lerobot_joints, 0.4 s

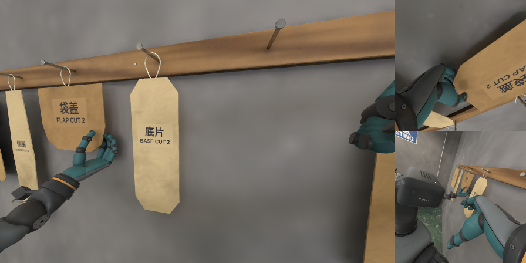R joints 18 112 89 96 144 -104 54, 89 -186 1414, 28 50 -82, 83 30 46, 96, tips 15 -12 123, 21 106 124, 4 106 125, -13 107 122, -28 104 102. L joints 99 24 -95 61 -98 -32 19, 652 23 1382, 24 -25 94, -63 69 34, 22, tips 15 -28 124, 21 -66 125, 4 -63 126, -12 -66 122, -28 -70 110. Torso joints 743. Camera 134 -47 1447, 86 -49 -12, -49 -87 0
{"right_j1.pos": 18.5, "right_j2.pos": 112.3, "right_j3.pos": 88.9, "right_j4.pos": 95.7, "right_j5.pos": 144.0, "right_j6.pos": -103.7, "right_j7.pos": 53.8, "right_grip.pos": 100, "right_thumb_x.pos": 14.9, "right_thumb_y.pos": -12.0, "right_thumb_z.pos": 123.1, "right_index_x.pos": 21.1, "right_index_y.pos": 105.7, "right_index_z.pos": 124.2, "right_middle_x.pos": 3.9, "right_middle_y.pos": 106.3, "right_middle_z.pos": 125.3, "right_ring_x.pos": -12.5, "right_ring_y.pos": 106.7, "right_ring_z.pos": 121.6, "right_little_x.pos": -28.2, "right_little_y.pos": 104.4, "right_little_z.pos": 102.2, "left_j1.pos": 99.2, "left_j2.pos": 23.6, "left_j3.pos": -95.4, "left_j4.pos": 61.3, "left_j5.pos": -97.8, "left_j6.pos": -31.8, "left_j7.pos": 19.3, "left_grip.pos": 23, "left_thumb_x.pos": 15.3, "left_thumb_y.pos": -27.9, "left_thumb_z.pos": 124.5, "left_index_x.pos": 20.7, "left_index_y.pos": -66.4, "left_index_z.pos": 125.3, "left_middle_x.pos": 3.8, "left_middle_y.pos": -63.5, "left_middle_z.pos": 125.7, "left_ring_x.pos": -12.4, "left_ring_y.pos": -65.9, "left_ring_z.pos": 121.7, "left_little_x.pos": -28.0, "left_little_y.pos": -70.4, "left_little_z.pos": 109.7, "t1.pos": 742.5}

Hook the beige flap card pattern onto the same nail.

{"right_j1.pos": 18.5, "right_j2.pos": 112.3, "right_j3.pos": 89.0, "right_j4.pos": 95.7, "right_j5.pos": 144.0, "right_j6.pos": -103.6, "right_j7.pos": 53.9, "right_grip.pos": 100, "right_thumb_x.pos": 14.9, "right_thumb_y.pos": -12.0, "right_thumb_z.pos": 123.1, "right_index_x.pos": 21.1, "right_index_y.pos": 105.6, "right_index_z.pos": 124.3, "right_middle_x.pos": 3.9, "right_middle_y.pos": 106.3, "right_middle_z.pos": 125.3, "right_ring_x.pos": -12.6, "right_ring_y.pos": 106.7, "right_ring_z.pos": 121.6, "right_little_x.pos": -28.2, "right_little_y.pos": 104.3, "right_little_z.pos": 102.2, "left_j1.pos": 97.2, "left_j2.pos": 16.2, "left_j3.pos": -91.1, "left_j4.pos": 50.5, "left_j5.pos": -96.6, "left_j6.pos": -37.9, "left_j7.pos": 14.8, "left_grip.pos": 8, "left_thumb_x.pos": 15.4, "left_thumb_y.pos": -34.4, "left_thumb_z.pos": 124.4, "left_index_x.pos": 20.7, "left_index_y.pos": -58.3, "left_index_z.pos": 125.3, "left_middle_x.pos": 3.8, "left_middle_y.pos": -53.8, "left_middle_z.pos": 124.8, "left_ring_x.pos": -12.4, "left_ring_y.pos": -57.9, "left_ring_z.pos": 121.7, "left_little_x.pos": -27.1, "left_little_y.pos": -60.5, "left_little_z.pos": 108.7, "t1.pos": 742.5}
